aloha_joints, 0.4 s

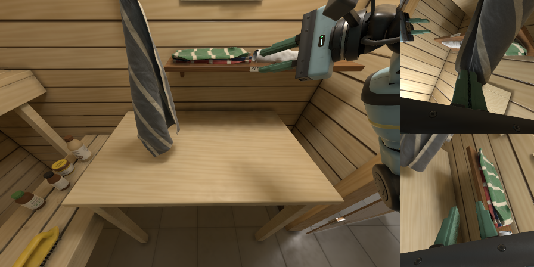R joints 98 35 -22 113 -110 82 -56, 574 -159 1177, 66 63 -40, 52 -1 85, 28. L joints 127 32 -34 77 96 -87 1, 596 163 1307, 44 -78 -45, 81 56 -17, 2. Torso joints 355. Base. Head 0 42. Camera 216 0 1263, 74 0 -67, 0 -100 0
[2.213, 0.555, -0.597, 1.341, 1.668, -1.510, 0.018, 0.02, 1.710, 0.612, -0.383, 1.969, -1.921, 1.438, -0.979, 0.25, 0.355, 0.000, 0.000, 0.000, -0.002, 0.732]

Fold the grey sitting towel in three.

[2.218, 0.554, -0.597, 1.326, 1.680, -1.516, 0.300, 0.05, 1.710, 0.612, -0.383, 1.969, -1.921, 1.438, -0.979, 0.25, 0.355, 0.000, 0.000, 0.000, -0.004, 0.732]
